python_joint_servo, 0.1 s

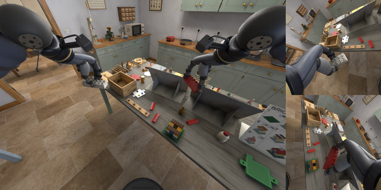R joints 123 60 -90 123 89 -83 56, 459 -205 482, 0 0 -100, 99 14 0, 91, tips 15 -7 124, 23 99 126, 6 98 126, -10 43 55, -22 42 50. L joints 101 56 -64 122 82 -96 55, 463 202 483, 0 0 -100, -99 14 1, 25, tips 15 -27 124, 23 -67 125, 6 -67 125, -10 -43 56, -22 -42 51. Torso joints 795. Base. Head 0 43. Camera 134 1 712, 73 0 -68, 0 -100 0
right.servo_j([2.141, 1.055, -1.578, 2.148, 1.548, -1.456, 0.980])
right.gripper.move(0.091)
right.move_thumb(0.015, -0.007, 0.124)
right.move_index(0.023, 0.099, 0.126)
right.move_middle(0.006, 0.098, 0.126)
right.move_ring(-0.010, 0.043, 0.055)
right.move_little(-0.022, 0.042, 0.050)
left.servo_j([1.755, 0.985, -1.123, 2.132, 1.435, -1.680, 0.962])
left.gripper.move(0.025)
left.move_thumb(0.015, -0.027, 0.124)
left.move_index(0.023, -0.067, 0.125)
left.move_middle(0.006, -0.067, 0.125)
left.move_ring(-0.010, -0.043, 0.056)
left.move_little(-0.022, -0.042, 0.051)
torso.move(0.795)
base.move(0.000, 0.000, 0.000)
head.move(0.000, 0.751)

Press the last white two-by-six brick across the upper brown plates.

right.servo_j([2.142, 1.055, -1.577, 2.150, 1.548, -1.457, 0.982])
right.gripper.move(0.076)
right.move_thumb(0.016, 0.030, 0.125)
right.move_index(0.021, 0.082, 0.129)
right.move_middle(0.007, 0.077, 0.125)
right.move_ring(-0.011, 0.042, 0.056)
right.move_little(-0.022, 0.042, 0.051)
left.servo_j([1.756, 0.986, -1.122, 2.134, 1.435, -1.680, 0.963])
left.gripper.move(0.011)
left.move_thumb(0.018, -0.059, 0.112)
left.move_index(0.021, -0.049, 0.119)
left.move_middle(0.005, -0.052, 0.118)
left.move_little(-0.021, -0.041, 0.051)
base.move(0.020, -0.001, -0.110)
head.move(0.002, 0.751)
